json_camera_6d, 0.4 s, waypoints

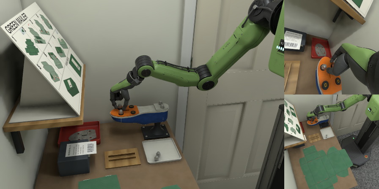R -96 53 1090, -1 90 44, -92 -18 34, 12, tips 16 28 124, 16 65 126, 6 45 66, -10 42 59. Base. Camera 1494, 0 -89 -46
{"arm": {"position": [-0.096, 0.053, 1.090], "rotation": [-0.385, 0.402, -0.831, -0.923, -0.179, 0.341], "gripper": 0.012, "thumb": [0.016, 0.028, 0.124], "index": [0.016, 0.065, 0.126], "middle": [0.006, 0.045, 0.066], "ring": [-0.010, 0.042, 0.059]}, "base": [0.000, 0.000, 0.000]}

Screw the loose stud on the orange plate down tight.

{"arm": {"position": [-0.102, 0.034, 1.125], "rotation": [-0.429, 0.445, -0.786, -0.903, -0.200, 0.380], "gripper": 0.012, "thumb": [0.016, 0.028, 0.124], "index": [0.016, 0.065, 0.126], "middle": [0.006, 0.044, 0.073], "ring": [-0.010, 0.040, 0.065]}, "base": [0.000, 0.000, 0.000]}
